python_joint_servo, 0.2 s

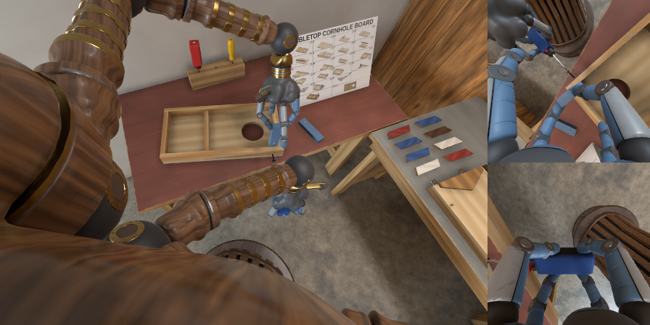R joints -99 76 127 123 -55 -69 160, 381 2 44, 1 1 -100, -96 27 -1, 54, tips 0 -37 177, 36 -2 177, -2 37 177, -37 2 177. L joints 36 90 -114 95 113 -69 -12, 594 120 182, -36 -19 -91, -47 88 0, 27, tips 0 23 178, 115 0 177, 0 -24 178, -115 0 177. Torso joints 453. Base. Camera 94 29 877, 41 18 -90, 41 -91 0
right.servo_j([-1.724, 1.328, 2.219, 2.144, -0.964, -1.197, 2.795])
right.gripper.move(0.054)
right.move_thumb(0.000, -0.037, 0.177)
right.move_index(0.036, -0.002, 0.177)
right.move_middle(-0.002, 0.037, 0.177)
right.move_ring(-0.037, 0.002, 0.177)
left.servo_j([0.625, 1.576, -1.998, 1.658, 1.980, -1.201, -0.210])
left.gripper.move(0.027)
left.move_thumb(0.000, 0.023, 0.178)
left.move_index(0.115, 0.000, 0.177)
left.move_middle(0.000, -0.024, 0.178)
left.move_ring(-0.115, 0.000, 0.177)
torso.move(0.453)
base.move(0.000, 0.000, 0.000)

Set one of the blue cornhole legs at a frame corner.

right.servo_j([-1.725, 1.329, 2.219, 2.146, -0.962, -1.197, 2.794])
right.gripper.move(0.040)
right.move_thumb(-0.003, -0.012, 0.164)
right.move_index(0.003, 0.019, 0.157)
right.move_middle(0.019, 0.005, 0.159)
right.move_ring(-0.003, -0.019, 0.156)
left.servo_j([0.638, 1.556, -1.989, 1.637, 1.982, -1.204, -0.255])
left.gripper.move(0.013)
left.move_thumb(0.000, -0.002, 0.162)
left.move_index(0.116, 0.000, 0.177)
left.move_middle(0.000, 0.014, 0.151)
